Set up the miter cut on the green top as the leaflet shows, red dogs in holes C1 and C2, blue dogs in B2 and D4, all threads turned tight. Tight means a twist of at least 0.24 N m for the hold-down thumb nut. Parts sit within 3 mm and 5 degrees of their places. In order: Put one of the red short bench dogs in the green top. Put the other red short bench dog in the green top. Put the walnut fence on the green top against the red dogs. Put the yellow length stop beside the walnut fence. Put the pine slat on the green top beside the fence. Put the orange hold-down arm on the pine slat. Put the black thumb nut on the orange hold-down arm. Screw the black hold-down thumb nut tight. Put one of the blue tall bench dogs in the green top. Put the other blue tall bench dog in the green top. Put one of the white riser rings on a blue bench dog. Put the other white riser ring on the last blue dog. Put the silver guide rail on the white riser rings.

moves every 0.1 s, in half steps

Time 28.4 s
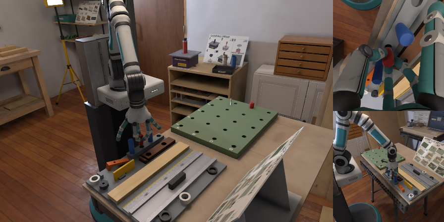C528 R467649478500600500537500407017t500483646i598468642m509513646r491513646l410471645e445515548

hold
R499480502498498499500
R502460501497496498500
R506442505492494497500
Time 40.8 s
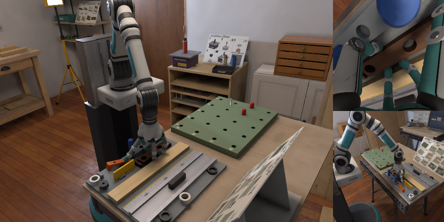C528 R480661467499600499574500433045t500469646i608465634m518524647r482525646l388464630e454523531

Rt500504500m497496500r503497500
Rt500499500m500499500r503496500
Rr503496500
Rt500511496i503499497m494491496r505493497l501500501
Rt500523489i501500499m488484490r510486491l504501503
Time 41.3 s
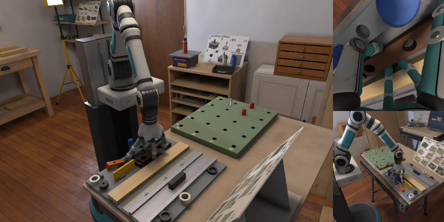C528 R480661467499600500574500433041t500469646i608464633m516522647r485522647l388464630e454523531

Rt500531482i498501502m484478485r513480486l507502506
R499494502t500529483i496502504m487479486
R499488502i495502504m492478488r508479489l506502505
R499482502t500529483m497478490r504480490l506502505
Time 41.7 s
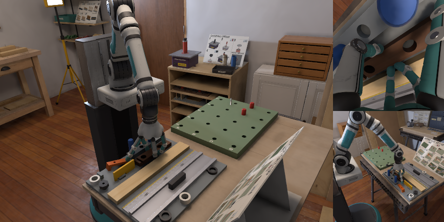C528 R480660467499600499574500433033t500472646i603467638m508521644r491521644l395466636e454523532

R497476500i497501502m498478491r502479491l506502505
R497476500i497501502m499477490r501479491l506502504
R499478502i497501502l503501502
R500486500t500528483i496501502m499476489r500478490
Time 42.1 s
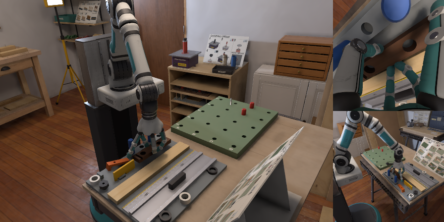C528 R480656467499600499574500433033t500471646i600468640m509521644r491521644l401468641e453521535

Rt500529483m500476489r499478490l502501501
Ri497501502m501476490r499478491
Ri496501502m502476490r498478491l503501502
Ri496502502r497478491l503501502
Ri497501501m503475490r496478491l503501502
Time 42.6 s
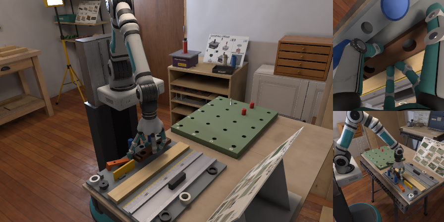C528 R480655467499600499574500433033t500471646i594469643m509521645r490520644l404469642e453521535

R499498502i497501501m504475490l501500501
Ri496501502m505475490r495478491
Ri496502502r494478492l499500499
R499498502t500530482m506475490l496499497
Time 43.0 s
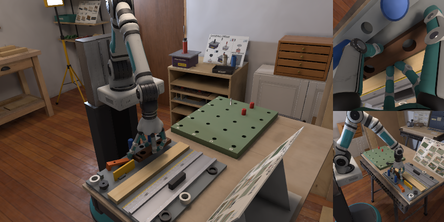C528 R480655467499600499574500433033t500471646i591470644m509520645r490520644l404469643e453521535

hold
Rm508475490r493478492l496499497
R502488504500496500500
R507472508500490500500m509474491r491478493
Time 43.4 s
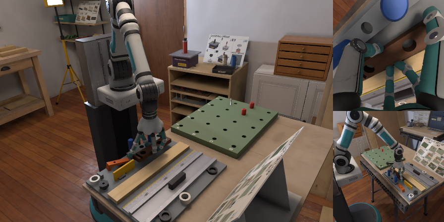C528 R480654467499600500575500434033t500471646i591470644m510520645r490520644l404469643e453521535

R520462516500482500500m510474491
R542462531500474500500m511474491r490478493
R568472546500462500500m506474489r495478491
R586482558500450500500m503474488r498478490
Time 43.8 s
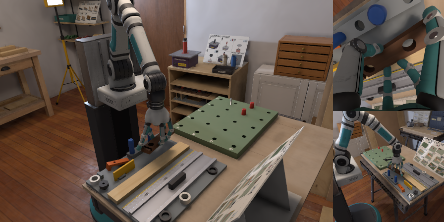C528 R487648472499600499584500446038t500471646i590470644m516520647r482520646l404469643e454518542

R593488563500442500500
R591490565501438498500r501478490
R587492561501436498500
R585492557500436500500
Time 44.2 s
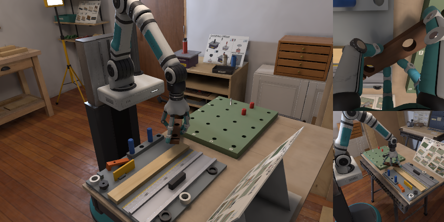C528 R510646487499600499600501494038t500471646i590470644m517520646r482519646l404469643e459518548

R580492556500438500500m501475488r502479490
R577492554500438500500
R574492551501436498500
R574492551503436500500
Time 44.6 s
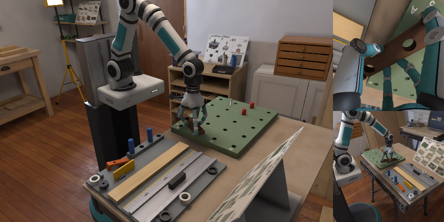C528 R527644499499600498591502541038t500471646i590470644m517520646r482520646l404469643e465519551

R573494550502438501500
R573494550500438500500m500474488r503479490
R571492549500438500500
R571490549500438500500
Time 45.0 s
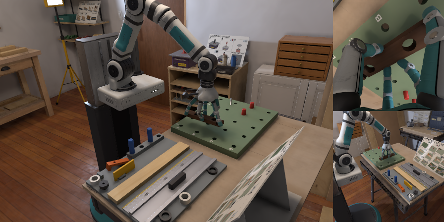C528 R544643510499600497562503579039t500471646i590469644m517520647r482520646l404469643e473521553

R571492552500438500500
R573494550500436500500
R573492550502436501500r504479490
R574492551502438501500
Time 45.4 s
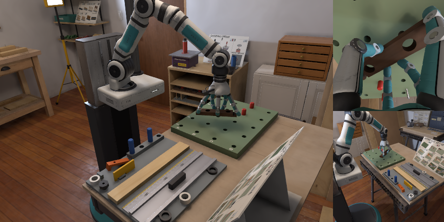C528 R558642520499600497524504597039t500471646i590469644m517520647r482520646l404469643e481525555

R577492554500438500500
R580492556500438500500
R584490559499438502500m499474487r505479490
R588490560499438502500
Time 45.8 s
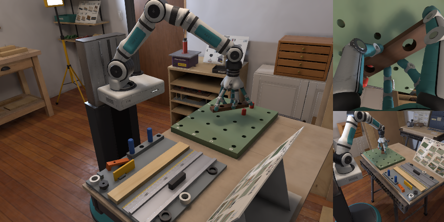C528 R579641534499600496471504596038t500471646i590469644m517520647r483520646l404469643e492531559

R591492562502440501500
R591492562502444501500
R580500556500452500500
R564514545500462500500
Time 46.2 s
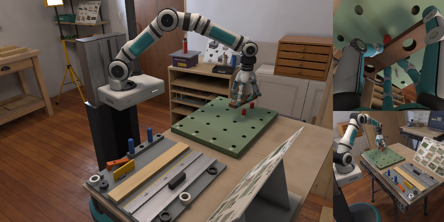C528 R599640547499600495434503575038t500471646i590469644m517520646r483520646l404469643e504542563

R540526530500476500500
R517532514501486498500m498474487r506480490
R502524504
hold
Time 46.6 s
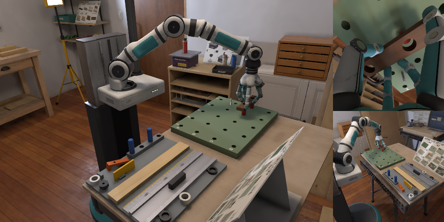C528 R605646551499600496425502566038t500471646i590469644m517520647r483520646l405469643e510549565

hold
hold
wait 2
R497496498
Rm497474487r507480490
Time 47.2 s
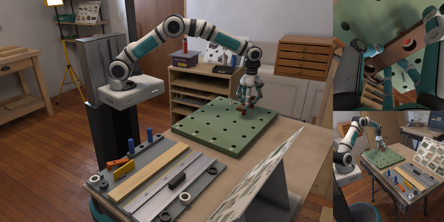C528 R605647551499600496425502566038t500471646i590469644m517520647r483520646l405469643e510548564

hold
hold
R496502502503500502500
R496506502508502503500
R496508499
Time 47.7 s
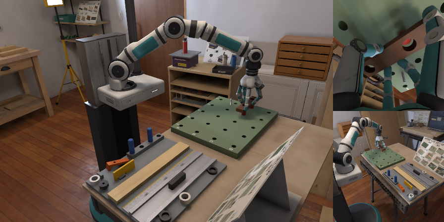C528 R604648551497600499425499567038t500471646i590469644m517520647r483520646l405469643e510550564

R497510498
R497516500
R497524500m496474486r508480489
R497526500
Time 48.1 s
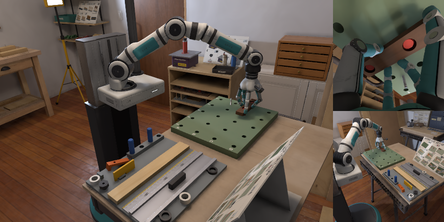C528 R604653551497600499425499567038t500471646i590469644m517520646r483520646l405469643e511551563

R497524500
R497518500
R497512500
hold
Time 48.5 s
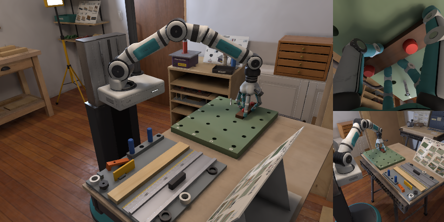C528 R604657551497600499425499567038t500471646i590469644m517520646r483520646l405469643e513553563

hold
hold
R497500500t500516492i499501500m495488494r504490495l499500500
Rt500501500i500501500m500499500r500499500
Rt500499500i500501500m501500500r499500500
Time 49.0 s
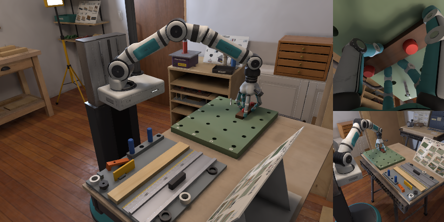C528 R604657551498600499425499567041t500469647i590469644m517522647r483522646l404469643e513553563

R497498500i500500501m501500500r499500500
R497496500t500500499i500500501r499500500l501500500
Rt500499500i501500500m501500500r499501500l499500500
Rt500495500i504500498m504505500r496505500l496499498
R496496499t500492500i512498493m507509499r495508500l489496493
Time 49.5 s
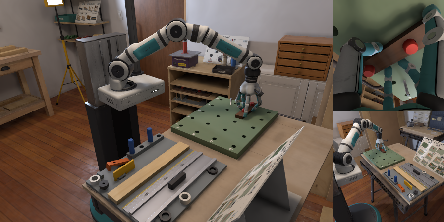C528 R604656551498600499425499567045t500467646i591468644m518523647r482523647l403469642e513553563

Rt500494500i514497492m506508499r496506500
R497496500t500498500i513497491m502504500l489496491
R497494500t500502500i513497490m498499500r502498500l489496491
R497482500t500506500m495494500r504495500
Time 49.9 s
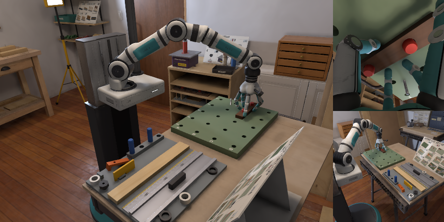C528 R604656551498600499425499567059t500462646i605465636m523530646r478529647l394466635e512553563

R497466500t500509500m493492500r506492500
R496446499500506497500t500510500m493491500r507491500
R492430497499514492500t500511500m493491500r506492500l499500499
R482416488498520480500t500505500m497496500r504496500
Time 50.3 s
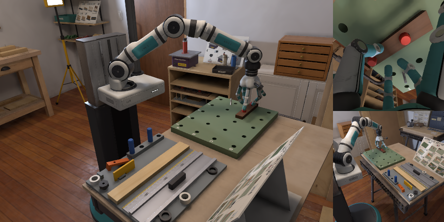C528 R604646551500600499429501570035t500473646i612464630m515521647r485520647l388463629e508547564

R472410478496526469500t500505500m498496500r503497500
R461416469498530460500t500502499m499498499r502498499
R451428461499530456500t500509496i498500501m495493496r505493496l503501503
R442442451499530453500t500502500i500500499m499499500r500499500l499500500
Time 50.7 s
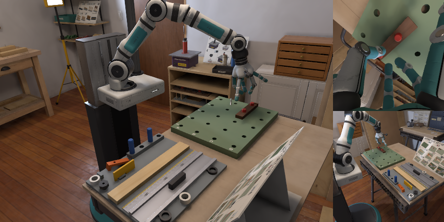C528 R597628544528596494448520583025t500479645i612464630m512516646r488516646l388463629e488527564

R434452442499534450500t500504498i499500500m497496498r503496498l501500501
R425464433501538450500t500508496i499500500m495493496r505493496l503501503
R415472424503542454500t500499501i504499496m500501501r500501501l500500499
R408482417507546465500t500496503i504499496m503504502r497504502
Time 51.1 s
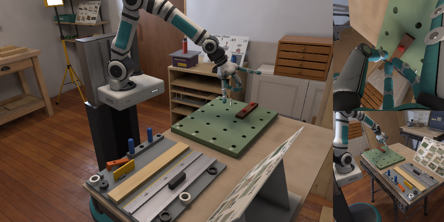C528 R582620529557580483484532593011t500486642i606465635m508511643r492511643l390464632e464515565

R406490413515550478500i505499496
R406496410520552488500l496499496
R403498410522554492500l496499496
R397498411523556493500i504498496
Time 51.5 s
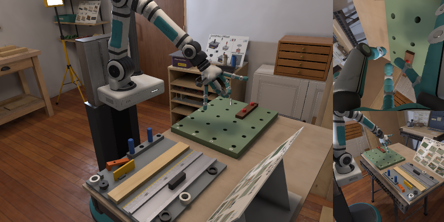C528 R562618510558576471524518595025t500479646i610465632m512517646r488517646l391465633e451512566

R396498412523558490500
R395498414522558489500
R394500415522558489500
R391498418520560488500
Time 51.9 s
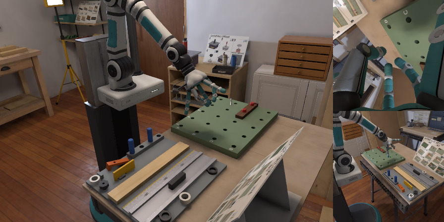C528 R540618491550577461563499578025t500479647i611464631m512517646r488517646l391465633e443511568

R389498422518560487500
R387498423517560485500
R386500425516558487500
R384500428514558486500
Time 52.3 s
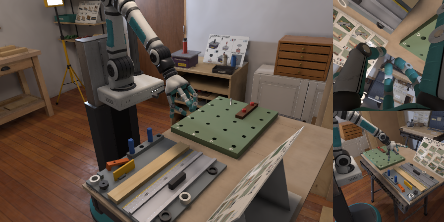C528 R519618477541577452587483547025t500479647i611464631m512517646r488517646l391465633e439511571

R384500431512558484500
R383498432514556488500
R383498432521554493500
R387502433528552500500
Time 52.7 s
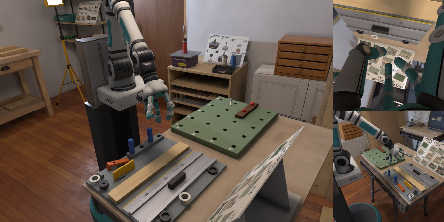C528 R491618461526581447595469500025t500479647i611464631m512517646r488517646l391465633e439511571

R395506437539548506500
R400516439547544509500
R407528444551540510500
R414546447551538510500
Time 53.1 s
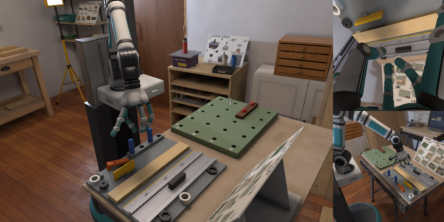C528 R471621450510594466591478464025t500479647i611464631m512517646r488517646l391465633e442513554

R425564453548536507500
R443576465539532506500
R465576480525526504500
R483566492513516503500
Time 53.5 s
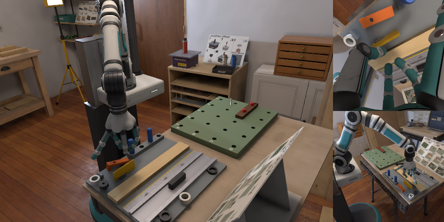C528 R456638441500600498577499437025t500479647i611464631m512517646r488517646l391465633e444523529

R494548498504508501500
R499528502500504500500
R500510503
hold
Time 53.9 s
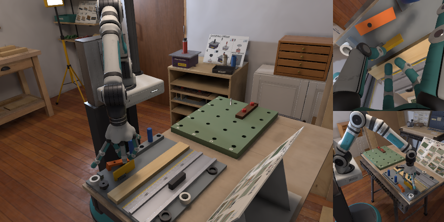C528 R455645441500600501575500433025t500479647i611464631m512517646r488517646l391465633e444526525

R499498502
hold
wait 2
R502498504
hold
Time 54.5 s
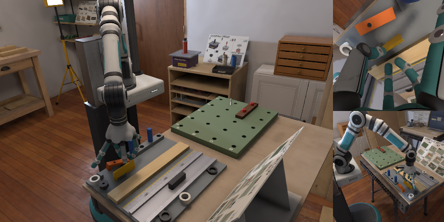C528 R456645441500600500575500434025t500479647i611464631m512517646r488517646l391465633e444526525

hold
R499500502
hold
R499502502
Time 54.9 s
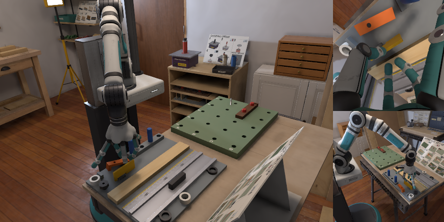C528 R456646441500600500575500434025t500479647i611464631m512517646r488517646l391465633e444526525

R499514502
R500530503
R500538503499502502500
R498538503
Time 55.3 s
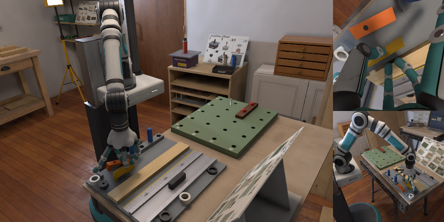C528 R456652442499600500574501433025t500479647i611464631m512517646r488517646l391465633e445527522

R498532503498500499500
R499524502
hold
R499500502
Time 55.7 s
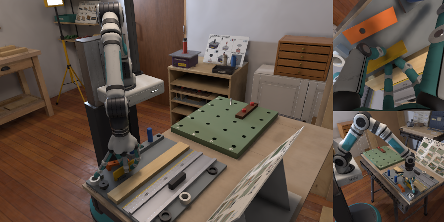C528 R456657441500600500574500433025t500479647i611464631m512517646r488517646l391465633e445529520

hold
hold
Rt500502500r501499500
Rt500505500m498497500r502497500
hold
